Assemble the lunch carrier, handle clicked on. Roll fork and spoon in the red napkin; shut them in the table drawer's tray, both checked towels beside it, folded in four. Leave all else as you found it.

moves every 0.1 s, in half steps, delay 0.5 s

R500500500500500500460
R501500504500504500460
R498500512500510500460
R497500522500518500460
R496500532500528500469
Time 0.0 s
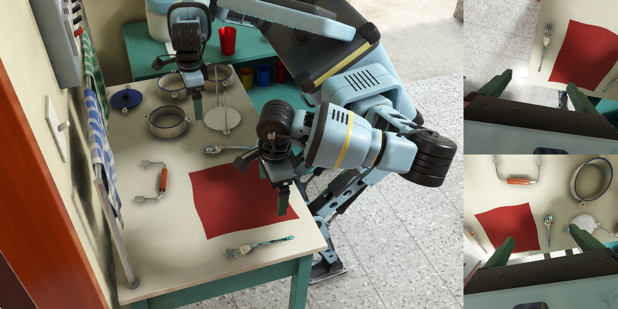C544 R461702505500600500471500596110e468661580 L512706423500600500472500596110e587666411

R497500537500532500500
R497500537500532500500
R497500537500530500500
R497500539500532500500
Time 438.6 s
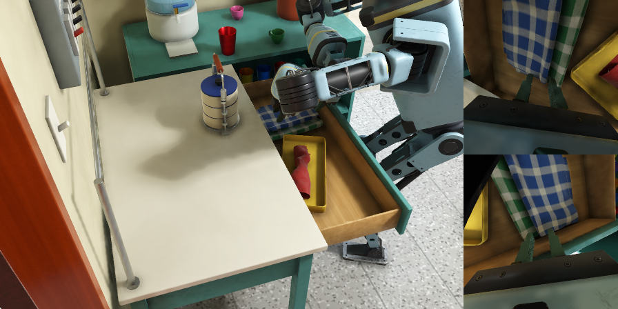C544 R563766586473591531479463591028e559699642 L529767572482592534524537410032e531678486

R516456490e498450479 L515456484
R514454490e500454481 L516456482
R514454488e500476485 L517454484
R513460491e500500494 L514460488501500498500
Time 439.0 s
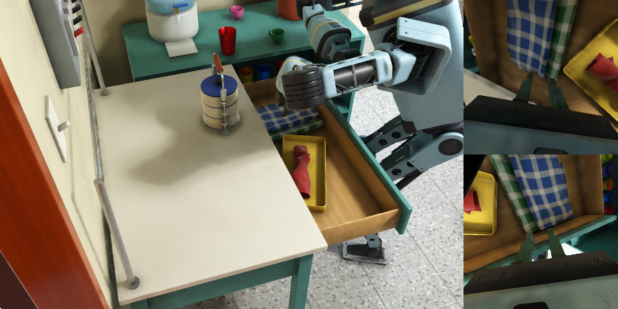C544 R566756583473591531479463591028e557689637 L532757568483592534524537410032e534672481

R510470495e501514496 L512472489
R505482497e501508498 L506482494
R501494498e501504496
hold
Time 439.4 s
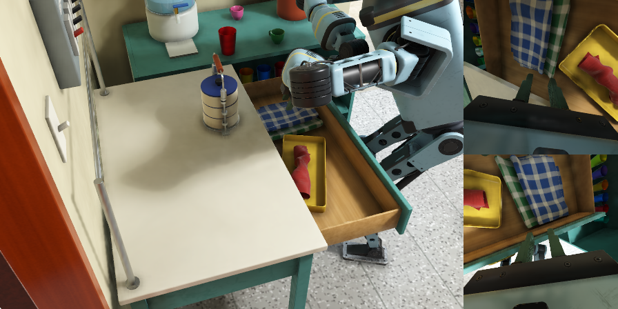C544 R569746580473591531479463591028e556679633 L536747564482592534524537410032e538666475

hold
R500500500
hold
L500500500
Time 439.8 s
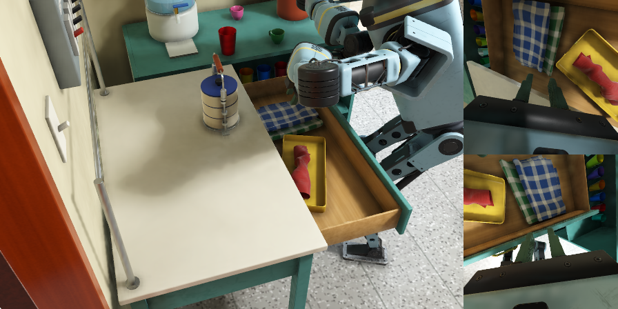C544 R572739579474591530479464591028e556680632 L538740562483593534524537410032e541662471

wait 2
B499501502
B492503511
R501500498 B479506527
R504498495502500501500 B465508544
R508498494 B455510556
B450512563
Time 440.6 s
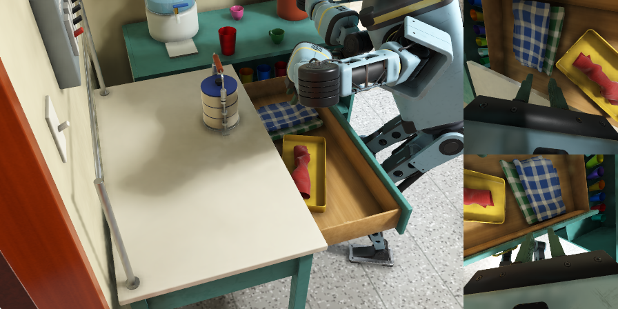C544 R572739579473591531479464591028e556680632 L538740562483593534524537410032e541662471

B449512565
B452511561
B460509551
B472507537
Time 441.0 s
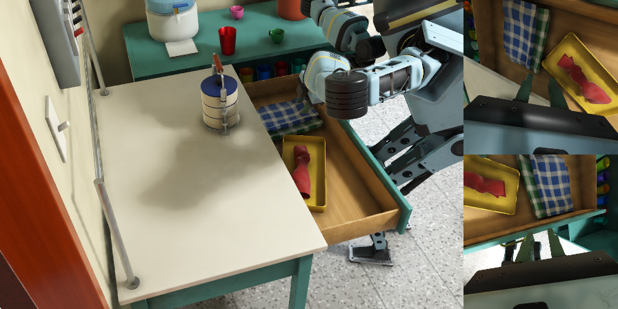C544 R581739567471591528470463588028e560680621 L549741547480593532533537413032e557662460

B486504519
hold
hold
hold
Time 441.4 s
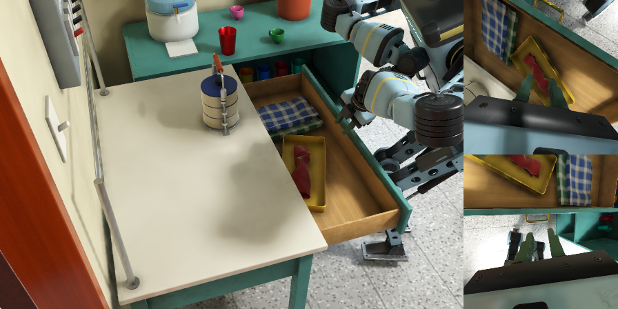C544 R604739546466591523455463581028e573680596 L577740521474592528549538421032e601662437

hold
hold
hold
hold
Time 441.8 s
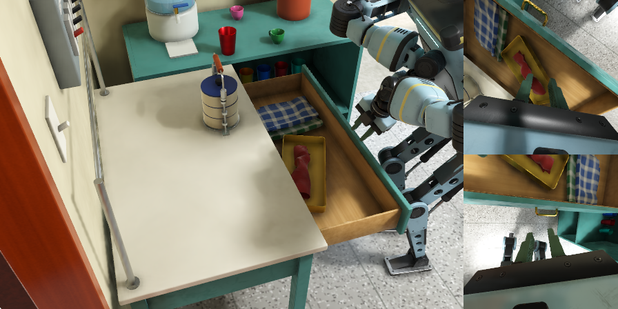C544 R611739542465591521451463579028e579680587 L585740515473592527553537424032e618662430

R498512508496502499480e495488509
R495524515490506497500e489482522
R490536524487510496500e482498538
R486546531483512495500
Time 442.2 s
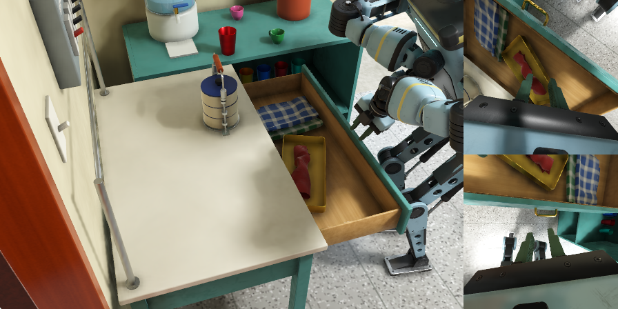C544 R611739542465591521451463579028e579680587 L585740515473593526553537424032e617662431

R488552534480514496500
R488554534478514495500
R489552530481512494500
R489554528481512494500
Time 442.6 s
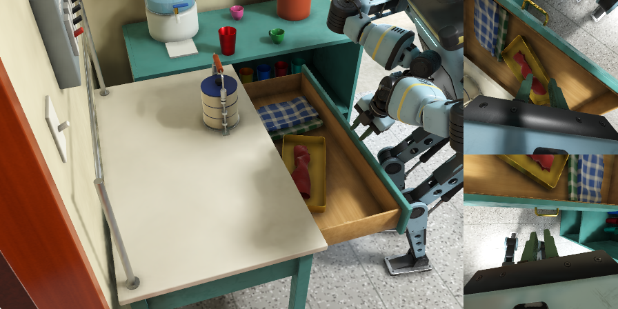C544 R610742544466592517453467582008e578678589 L585740515473593526553537424032e618662431

R489556524482512497504
R490558520486510498504
R491558516490506499503
R492560512492504500497
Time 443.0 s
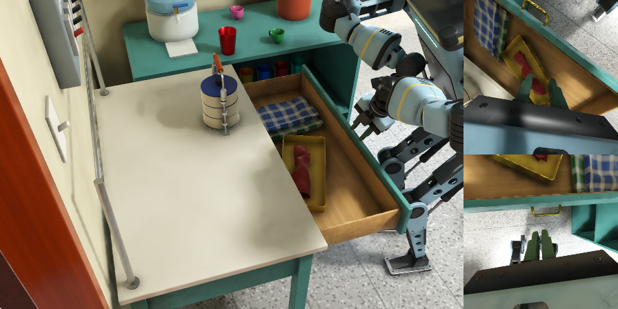C544 R607754551471595507460481590007e574684602 L585740515473593526553537424032e618662430

R493562508492504500500
R496562507492504500500
R496550505494504498500
R497534503496502499500
